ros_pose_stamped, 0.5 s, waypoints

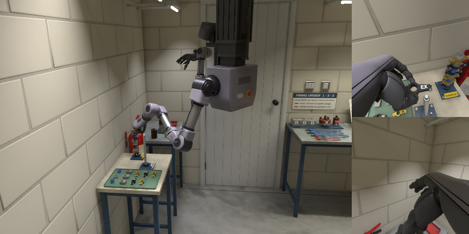R 579 -122 690, 45 50 -74, 89 -24 38, 96, tips 15 -12 123, 26 105 124, 5 106 125, -16 106 122, -40 102 103. L 481 369 285, 27 -32 -91, -63 -77 8, 11, tips 14 -29 123, 22 -65 125, 5 -45 63, -12 -43 56, -28 -40 51. Base. Camera -1016 1383 912, 71 -64 -28, -67 -74 -2
right_pose: {position: {x: 0.5787, y: -0.1215, z: 0.6905}, orientation: {x: -0.703, y: -0.613, z: -0.359, w: 0.042}}
right_gripper: {position: 0.0960}
right_thumb: {thumb_x: 0.0150, thumb_y: -0.0120, thumb_z: 0.1231}
right_index: {index_x: 0.0259, index_y: 0.1054, index_z: 0.1244}
right_middle: {middle_x: 0.0050, middle_y: 0.1063, middle_z: 0.1253}
right_ring: {ring_x: -0.0161, ring_y: 0.1062, ring_z: 0.1217}
right_little: {little_x: -0.0397, little_y: 0.1020, little_z: 0.1032}
left_pose: {position: {x: 0.4808, y: 0.3691, z: 0.2849}, orientation: {x: 0.922, y: -0.321, z: 0.185, w: 0.109}}
left_gripper: {position: 0.0106}
left_thumb: {thumb_x: 0.0143, thumb_y: -0.0291, thumb_z: 0.1235}
left_index: {index_x: 0.0221, index_y: -0.0649, index_z: 0.1246}
left_middle: {middle_x: 0.0050, middle_y: -0.0446, middle_z: 0.0631}
left_ring: {ring_x: -0.0118, ring_y: -0.0427, ring_z: 0.0556}
left_little: {little_x: -0.0277, little_y: -0.0402, little_z: 0.0509}
base: {forward: 0.0000, left: 0.0000, turn_left: 0.000}

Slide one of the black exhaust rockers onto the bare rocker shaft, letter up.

right_pose: {position: {x: 0.5788, y: -0.1216, z: 0.6907}, orientation: {x: -0.703, y: -0.613, z: -0.359, w: 0.042}}
left_pose: {position: {x: 0.4853, y: 0.3403, z: 0.2794}, orientation: {x: 0.932, y: -0.292, z: 0.189, w: 0.103}}
left_gripper: {position: 0.0000}
left_thumb: {thumb_x: 0.0193, thumb_y: -0.0431, thumb_z: 0.1195}
left_index: {index_x: 0.0213, index_y: -0.0509, index_z: 0.1201}
left_middle: {middle_x: 0.0050, middle_y: -0.0447, middle_z: 0.0631}
left_ring: {ring_x: -0.0116, ring_y: -0.0423, ring_z: 0.0559}
left_little: {little_x: -0.0273, little_y: -0.0394, little_z: 0.0516}
base: {forward: 0.0002, left: 0.0002, turn_left: 0.000}
